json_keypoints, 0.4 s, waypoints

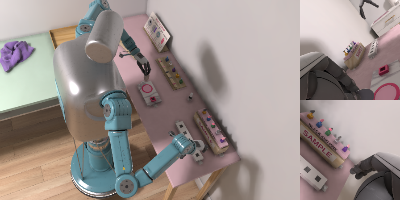R 364 -436 1004, 0 0 -100, 100 0 0, 96, tips 15 -12 123, 21 106 124, 4 106 125. L 395 205 895, 13 -45 -89, -38 80 -46, 0, tips 15 -41 124, 20 -52 125, 5 -52 125. Base. Camera -157 -846 2213, 30 51 -80, 91 -40 9
{"right": {"points": [363.8, -435.3, 1123.5, 305.8, -435.5, 1003.5, 421.8, -435.5, 1003.5], "thumb": [15.0, -12.0, 123.1], "index": [21.2, 105.6, 124.2], "middle": [4.0, 106.3, 125.3]}, "left": {"points": [379.0, 257.9, 1000.9, 391.1, 212.5, 890.0, 398.8, 196.5, 899.2], "thumb": [15.3, -41.3, 123.8], "index": [20.4, -52.3, 125.0], "middle": [4.7, -52.2, 125.4]}, "base": [0.0, 0.0, 0.000]}

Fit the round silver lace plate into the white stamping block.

{"right": {"points": [363.9, -435.5, 1123.2, 305.9, -435.6, 1003.3, 421.9, -435.6, 1003.2]}, "left": {"points": [375.2, 208.0, 974.3, 383.5, 153.5, 867.2, 386.2, 136.7, 877.8], "thumb": [16.4, -55.6, 118.5], "index": [20.2, -43.7, 121.8], "middle": [4.5, -47.4, 122.9]}, "base": [-0.2, 0.0, 0.000]}
